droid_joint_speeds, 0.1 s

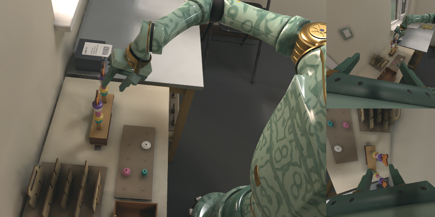R joints 85 44 -75 102 90 -97 163, 583 -209 280, 46 3 -89, 87 22 45, 45. L joints -2 63 47 137 -92 77 -52, 375 286 487, 63 -70 -34, -78 -53 -34, 110. Torso joints 337. Camera 497 376 953, -7 -61 -79, -99 -4 12

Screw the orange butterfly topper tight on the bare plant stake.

[-0.11, 0.18, 0.05, 0.34, -0.32, 0.19, -0.06, 0.59, 0.00, 0.00, 0.01, 0.00, 0.00, 0.00, 0.00, 0.00, 0.000]
